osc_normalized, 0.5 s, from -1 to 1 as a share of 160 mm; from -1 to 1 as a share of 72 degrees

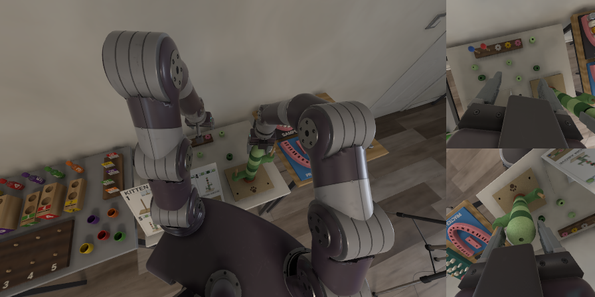R 427 57 330, 1 0 -100, -38 92 0, 69. L 413 317 382, 40 15 -90, 35 -94 0, 78. Base. Head 25 57. Camera 6 31 946, 50 23 -84, 42 -91 0

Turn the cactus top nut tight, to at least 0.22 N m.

[0.000, 0.002, 0.001, -0.001, 0.001, -0.150, -0.11, -0.001, 0.003, 0.000, 0.000, 0.000, 0.000, -0.65, 0.000, 0.000, 0.000, 0.000, 0.000]
